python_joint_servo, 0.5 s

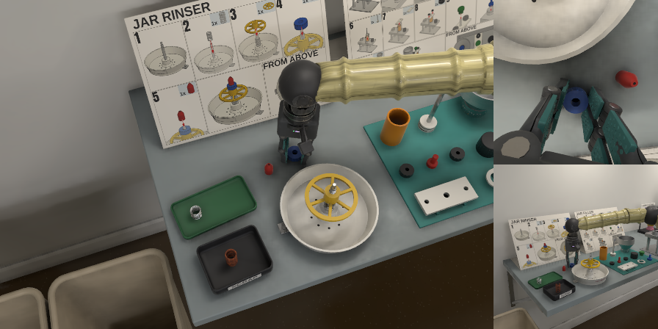R joints 108 23 72 81 -72 -83 -83, 854 -33 22, 1 0 -100, 69 73 1, 31. Torso joints 431. Camera 416 369 975, 43 -27 -86, -57 -82 -3
arm.servo_j([1.890, 0.409, 1.259, 1.406, -1.254, -1.442, -1.453])
arm.gripper.move(0.031)
torso.move(0.431)

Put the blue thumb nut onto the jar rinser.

arm.servo_j([1.938, 0.406, 1.295, 1.382, -1.219, -1.510, -1.534])
arm.gripper.move(0.025)
torso.move(0.432)
